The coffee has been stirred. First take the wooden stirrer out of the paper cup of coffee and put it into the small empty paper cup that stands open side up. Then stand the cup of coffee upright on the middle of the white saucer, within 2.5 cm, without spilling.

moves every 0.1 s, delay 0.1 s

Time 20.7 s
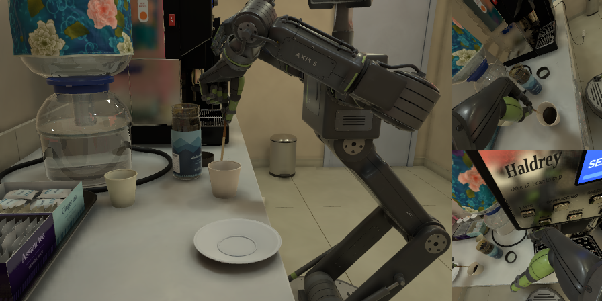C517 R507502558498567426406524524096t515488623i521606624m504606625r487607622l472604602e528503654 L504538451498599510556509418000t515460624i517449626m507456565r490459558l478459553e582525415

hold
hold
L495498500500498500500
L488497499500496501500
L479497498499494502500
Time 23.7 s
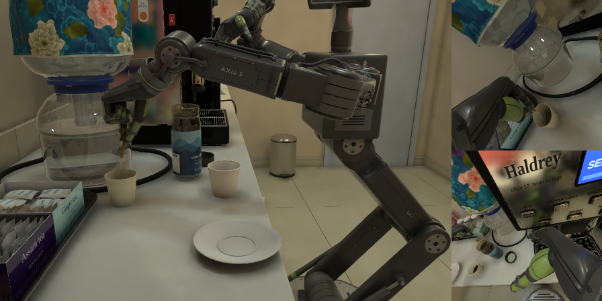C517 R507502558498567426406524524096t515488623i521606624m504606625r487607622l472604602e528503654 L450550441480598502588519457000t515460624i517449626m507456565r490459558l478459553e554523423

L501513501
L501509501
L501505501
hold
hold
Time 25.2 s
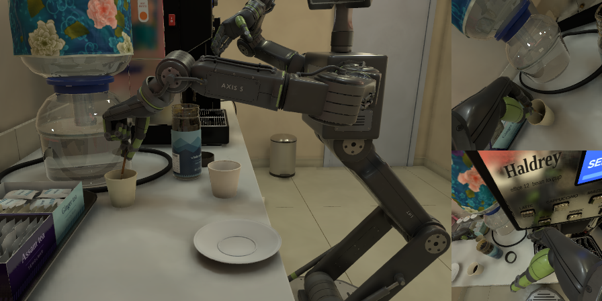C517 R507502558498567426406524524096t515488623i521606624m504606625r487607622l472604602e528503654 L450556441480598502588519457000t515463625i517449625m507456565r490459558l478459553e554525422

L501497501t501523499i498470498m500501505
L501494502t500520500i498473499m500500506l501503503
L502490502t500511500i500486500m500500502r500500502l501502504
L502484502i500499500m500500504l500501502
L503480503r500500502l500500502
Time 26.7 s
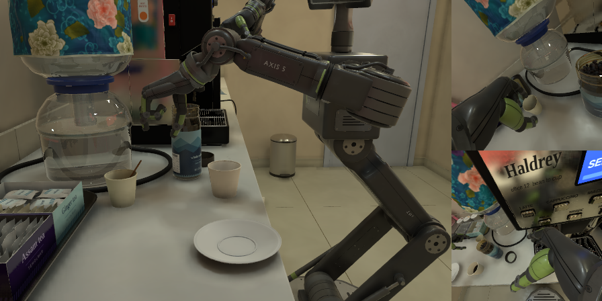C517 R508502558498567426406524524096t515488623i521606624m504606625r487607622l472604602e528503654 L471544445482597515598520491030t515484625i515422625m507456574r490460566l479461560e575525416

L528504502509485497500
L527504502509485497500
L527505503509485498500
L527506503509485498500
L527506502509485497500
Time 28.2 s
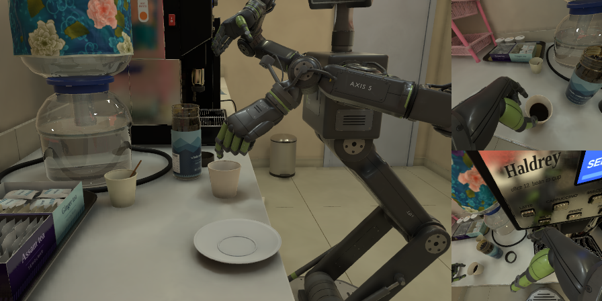C517 R508502558498567426406524524096t515488623i521606624m504606625r487607622l472604602e528503654 L507558448473588538582500557030t515484625i515422625m507456574r490460566l479461560e612531418

hold
L500499501
hold
hold
hold
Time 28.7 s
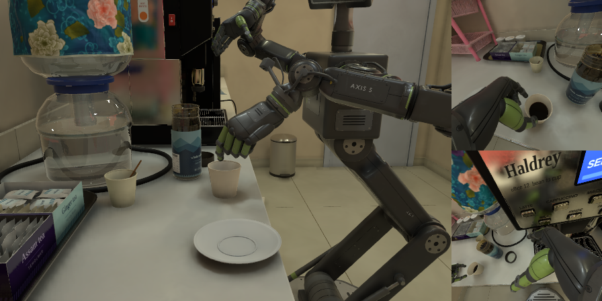C517 R508502558498567426406524524096t515488623i521606624m504606625r487607622l472604602e528503654 L507559448473588538582500558030t515484625i515422625m507456574r490460566l479461560e612531418

hold
L499500501
hold
hold
hold
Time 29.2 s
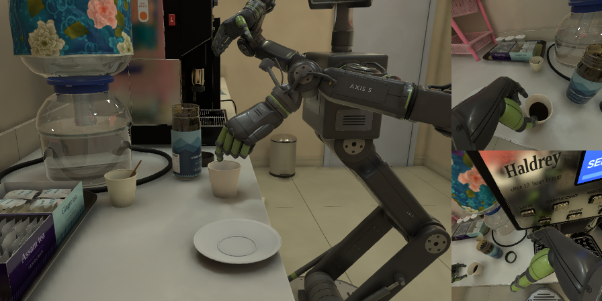C517 R508502558498567426406524524096t515488623i521606624m504606625r487607622l472604602e528503654 L507559448473588538582500558030t515484625i515422625m507456574r490460566l479461560e612531418

Li500499500m500500501
Lt500506501i501492501m499499512r500500504l500500501
Lt500516501i503482501m498489533r499499525l501503513
Lt500523499i505479500m498459546r497474550l499491537
Lt500521497i505482497m499446536r497444549l495459546
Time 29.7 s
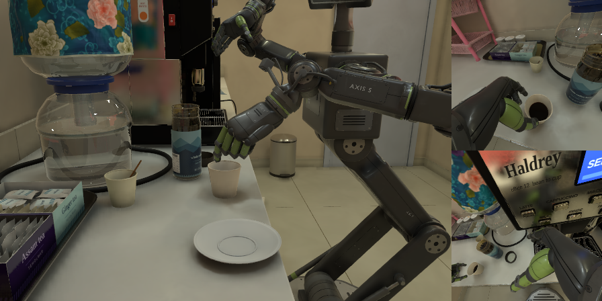C517 R508502558498567426406524524096t515488623i521606624m504606625r487607622l472604602e528503654 L507559448473588538582500558051t515496626i517408627m505451600r489461584l480464569e612531418

Lm500457515r499444527l491439528
Lm500474502r500462505l494447503
Lr500482498l499478495
Lr500491498l500490495
Lr500496499
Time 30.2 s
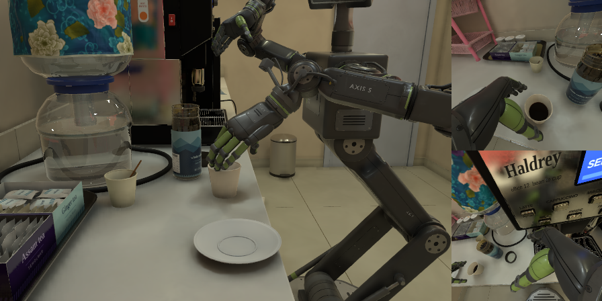C517 R508502558498567426406524524096t515488623i521606624m504606625r487607622l472604602e528503654 L507559448473588538582500558096t515512623i521399626m504395626r487396622l472400605e612531418

hold
hold
Lt500496502i500498500m500501500r500501500l500501500
L498502504i500499500m500504500r500504500l500502501
L496506507t500497501
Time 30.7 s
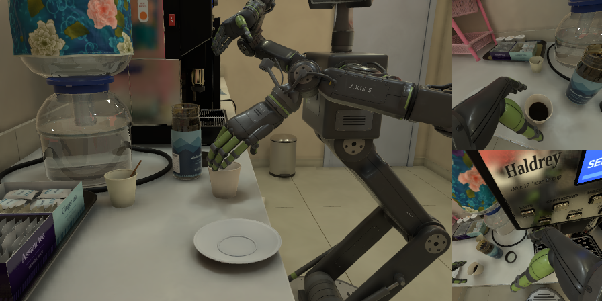C517 R508502558498567426406524524096t515488623i521606624m504606625r487607622l472604602e528503654 L507559448473588538582500558096t515511623i521398625m504395625r487394622l472397603e612531418

L493511511m500502500
L492515513l501501501
L493515511
L496513507
L498509505
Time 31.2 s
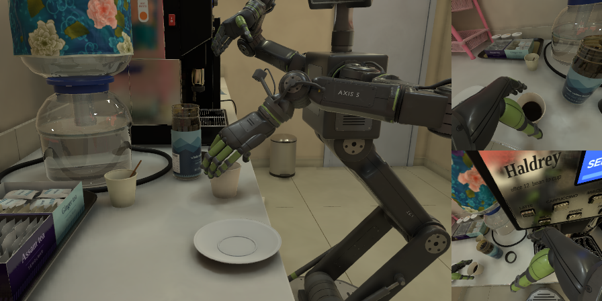C517 R508502558498567426406524524096t515488623i521606624m504606625r487607622l472604602e528503654 L503567453473588538582500558096t515509624i521398625m504398625r487397622l472398604e607530417

L499506504
hold
hold
hold
Lt500488500i500510500m500512500r500512500l500508504
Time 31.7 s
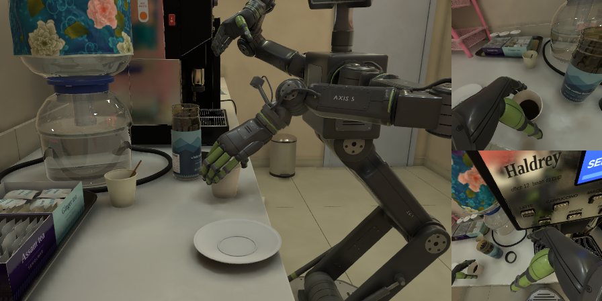C517 R508502558498567426406524524096t515488623i521606624m504606625r487607622l472604602e528503654 L503569454473588538582500558096t515509624i521398625m504398625r487397622l472399604e606530416

hold
Lt500490500i500509500m500511500r500512500l500509504
Lt500490500i500510500m500511500r500510500l500510502
Lt500495500i500509500m500505500r500505500l500504501
Lt500500499i500502500m500501500r500504500l500504500
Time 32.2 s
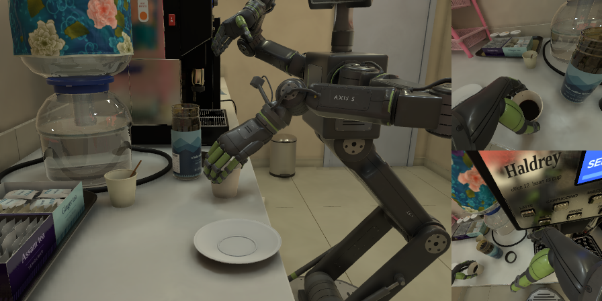C517 R508502558498567426406524524096t515488623i521606624m504606625r487607622l472604602e528503654 L503569454473588538582500558066t515494625i521413626m504413626r487414622l472413609e606530416

Lt500498500i500497500m500501500l500502500
Lt500492500i500499499m500502499
Lt500488500i500503499m500503499
Li500504500m500504499
Lt501489499i500507500m500508499r500503500l500503500
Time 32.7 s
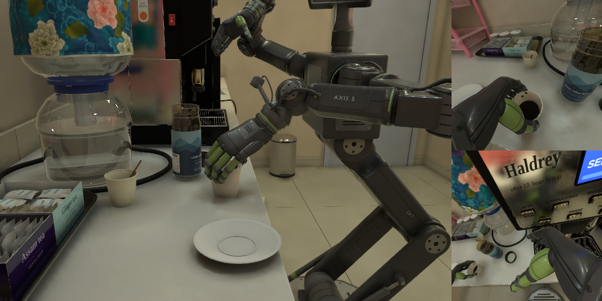C517 R508502558498567426406524524096t515488623i521606624m504606625r487607622l472604602e528503654 L503569454473588538582500558063t515491624i521413625m504413625r488417622l472415609e606530416

hold
Lr500503500
Lt500489500
hold
L500498501
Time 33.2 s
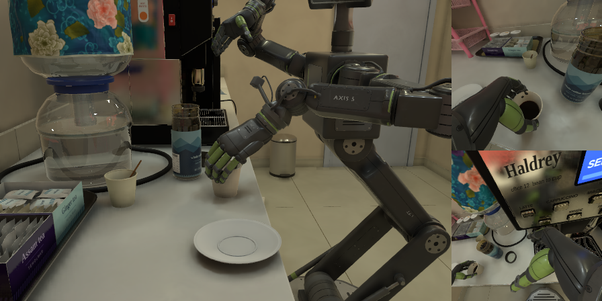C517 R508502558498567426406524524096t515488623i521606624m504606625r487607622l472604602e528503654 L503569454473588538582500558060t516490624i521415625m504415625r487419622l472418609e606530416

L500496501t500492500m500505500
L500492501
L501489501
L501487501t499493499i500503500
L500484501
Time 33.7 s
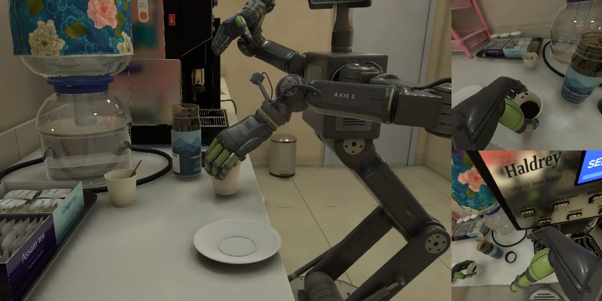C517 R508502558498567426406524524096t515488623i521606624m504606625r487607622l472604602e528503654 L503566454473588538582500558058t515489625i521416625m504416625r488420622l472418609e606530416

L500484500t500491499i500505500m500506499r500503500l500503500
L500487501
L500492501m500506499
hold
L501499501
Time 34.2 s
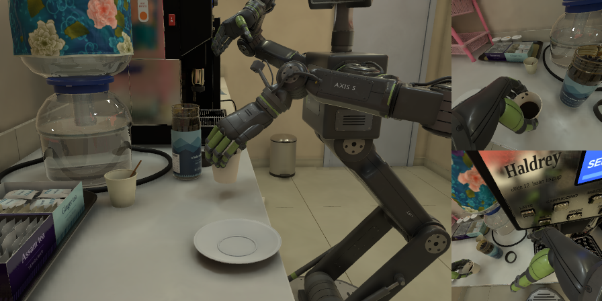C517 R508502558498567426406524524096t515488623i521606624m504606625r487607622l472604602e528503654 L503560453473588538582500558056t515488624i521417625m504417625r487422622l472421609e605529416

hold
hold
hold
L501499497500498500500
L501499492500497500500e504503501
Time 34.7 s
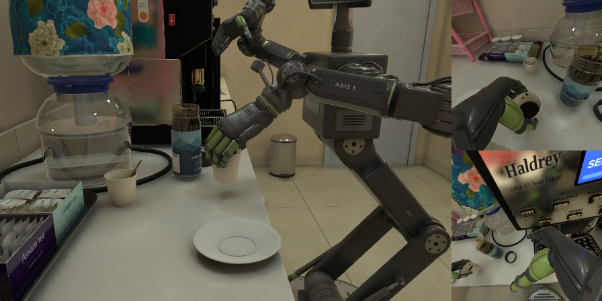C517 R508502558498567426406524524096t515488623i521606624m504606625r487607622l472604602e528503654 L503560453473588538582500558055t515488624i521418625m504418625r487422622l472421609e605529416

L502498485500495500500e506505502
L502498480500493500500
L502498474500491500500
L503498469500489500500
L504498464500487500500
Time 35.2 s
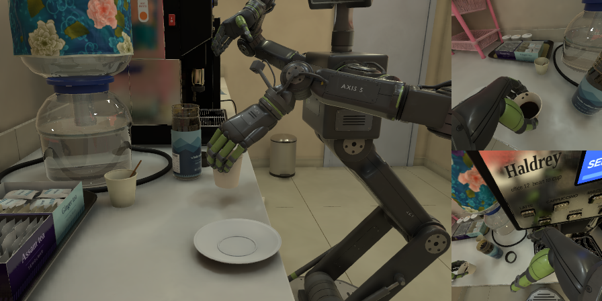C517 R508502558498567426406524524096t515488623i521606624m504606625r487607622l472604602e528503654 L504560442468588535573500568055t515488624i521418625m504418625r487422622l472421609e610531418

L504498462500486500500
L504498462499486500500e508503502
L503498462499487500500e503504502
L503498462500487500500
L503498462500486500500
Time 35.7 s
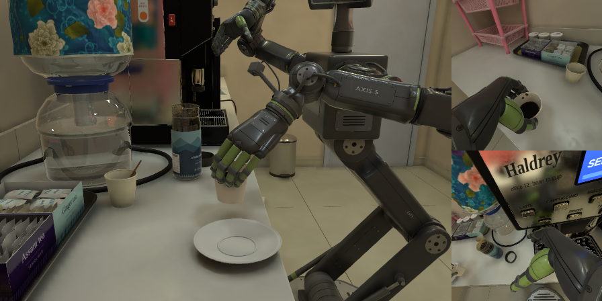C517 R508502558498567426406524524096t515488623i521606624m504606625r487607622l472604602e528502654 L506560420460588526554500584054t515487624i521418625m504418625r487422622l472421609e614532419

L504499462499486500500
L504498463499487500500
L503500467500488500500
L502502473500490500500
L502506480499492500500t500491500i500504500m500506500r500501500l500501500
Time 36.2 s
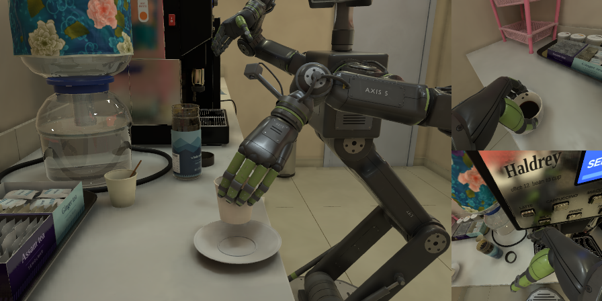C517 R508502558498567426406524524096t515488623i521606624m504606625r487607622l472604602e528502654 L508560400455588516532499595054t515487624i521418625m504418625r487422622l472421609e613531419

L502508486499493500500
L501507492500495500500
L500505498500497500500
L500502500
Le500505500
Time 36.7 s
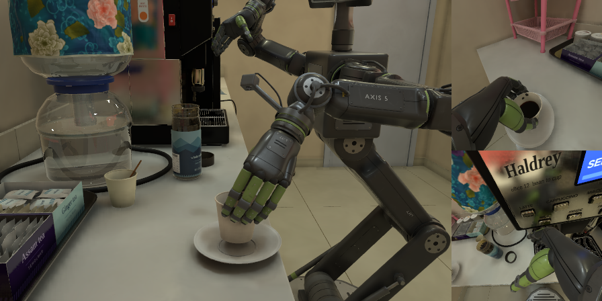C517 R508502558498567426406524524096t515488623i521606624m504606625r487607622l472604602e528502654 L508564394454588511523500597053t515487625i521419625m504419626r487423622l472422609e613530418

hold
hold
hold
hold
L501502500
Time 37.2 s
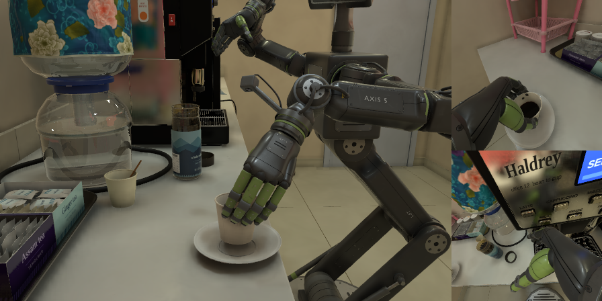C517 R508502558498567426406524524096t515488623i521606624m504606625r487607622l472604602e528503654 L508564394454588511523500597053t515487625i521419625m504419626r487423622l472422609e613532418

L502505499
L502506499
L501506500
L501504500
L500501500
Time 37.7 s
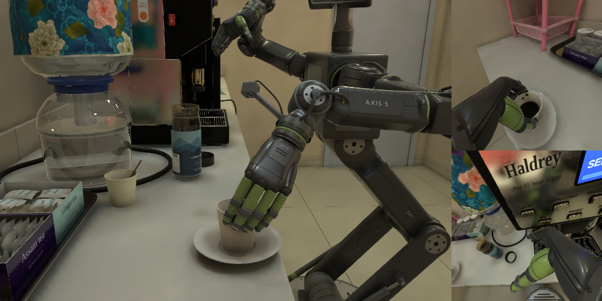C517 R508502558498567426406524524096t515488623i521606624m504606625r487607622l472604602e528503654 L509568393454588511523500597053t515487625i521419625m504419626r487423622l472422609e613532419

hold
hold
hold
Lt500496500i500502500m500502500r500501500
Lt499500500i499500500m500500501r500499500
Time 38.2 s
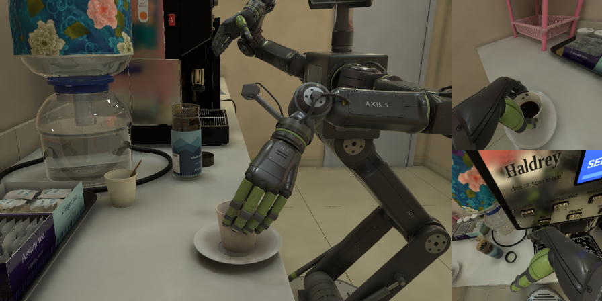C517 R508502558498567426406524524096t515488623i521606624m504606625r487607622l472604602e528503654 L509568393454588511523500597053t515487625i521419625m504419626r487423622l472422609e613532419

L500499501t500502500i500498500m500498500r500497500l500498500
L500498501t500504500i500495500m500496500r500495500l500495500
L500497502t500510500i500489500m500489499r500486500l500488499
L500496502t500521499i500480499m500479499r500481500l500482496
L502492501t500520498i500482499m500480499r500480500l500483494
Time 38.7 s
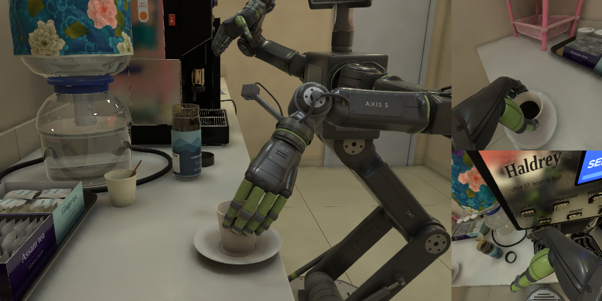C517 R508502558498567426406524524096t515488623i521606624m504606625r487607622l472604602e528503654 L509568393454588511523500597071t515495625i521409626m504410626r487412622l472412609e613532419

L503488500
L505481499i500497499r500492499l500494497
L507475500l500498499
L513470503r500497500
L519467508l500499500
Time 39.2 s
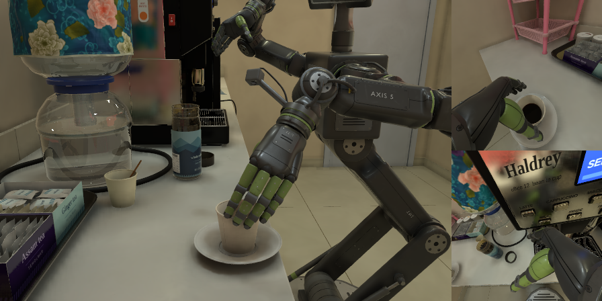C517 R508502558498567426406524524096t515488623i521606624m504606625r487607622l472604602e528503654 L512558393454588511523500597096t515512623i521395624m504394625r487394621l472397603e615532419

L529469516l500498499
L535475522e522509510
L535480523
L530483521
L522488515
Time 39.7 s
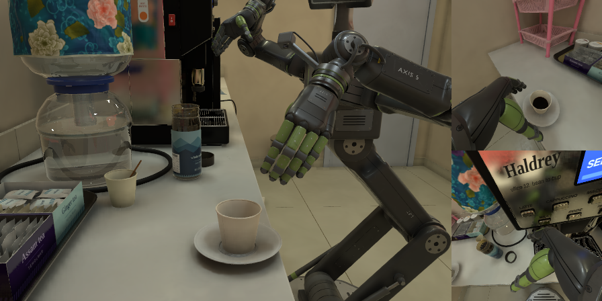C517 R508502558498567426406524524096t515488623i521606624m504606625r487607622l472604602e528503654 L528544402454588511523500597096t515512623i521395624m504394625r487393622l472396602e627535425

L514492510
L506496506
hold
L499499501
hold
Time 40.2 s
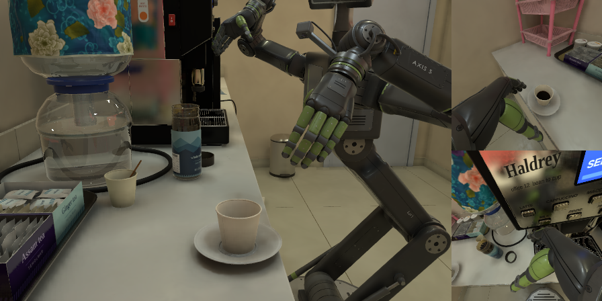C517 R508502558498567426406524524096t515488623i521606624m504606625r487607622l472604602e528503654 L533542406454588511523500597096t515512623i521395624m504394625r487393622l472396602e629536426

hold
hold
hold
hold
hold
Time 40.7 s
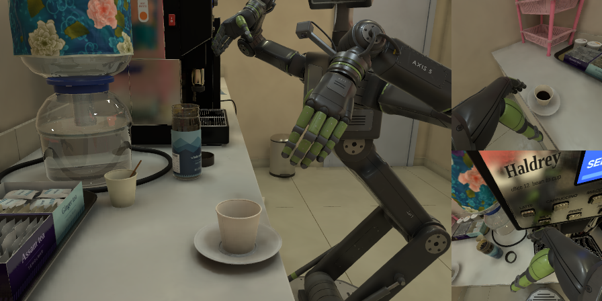C517 R508502558498567426406524524096t515488623i521606624m504606625r487607622l472604602e528503654 L533542406454588511523500597096t515512623i521395624m504394625r487393622l472396602e629536426

hold
hold
hold
hold
hold
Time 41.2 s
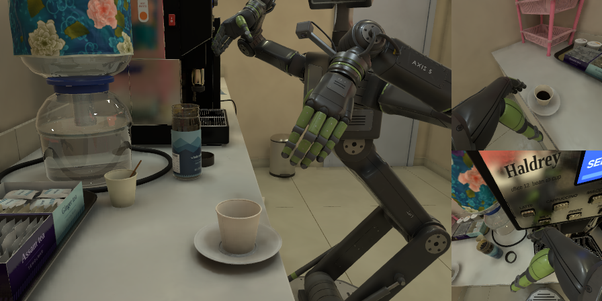C517 R508502558498567426406524524096t515488623i521606624m504606625r487607622l472604602e528503654 L533542406454588511523499597096t515512623i521395624m504394625r487393622l472396602e629536426

hold
hold
hold
hold
hold
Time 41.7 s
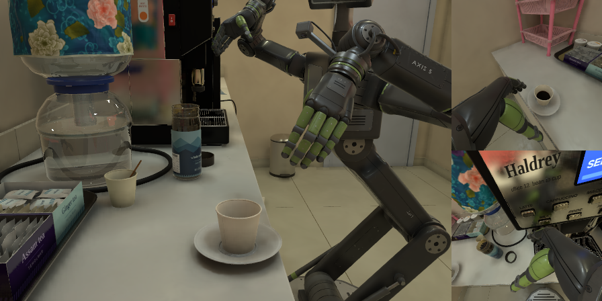C517 R508502558498567426406524524096t515488623i521606624m504606625r487607622l472604602e528503654 L533542406454588511523500597096t515512623i521395624m504394625r487393622l472396602e629536426

hold
hold
hold
hold
hold
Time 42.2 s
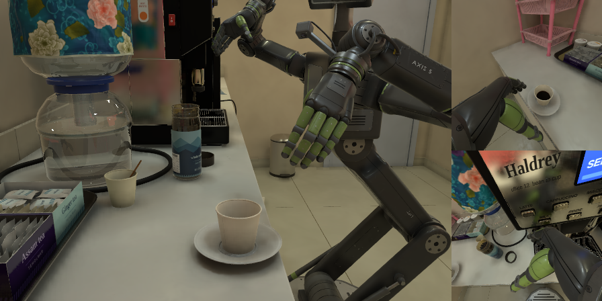C517 R508502558498567426406524524096t515488623i521606624m504606625r487607622l472604602e528503654 L533542406454588511523500597096t515512623i521395624m504394625r487393622l472396602e629536426

hold
hold
hold
hold
hold
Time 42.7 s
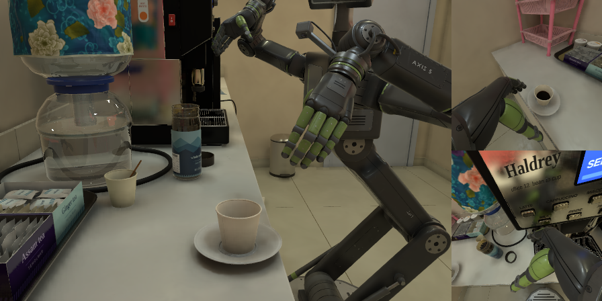C517 R508502558498567426406524524096t515488623i521606624m504606625r487607622l472604602e528503654 L533542406454588511523500597096t515512623i521395624m504394625r487393622l472396602e629536426

hold
hold
hold
hold
hold
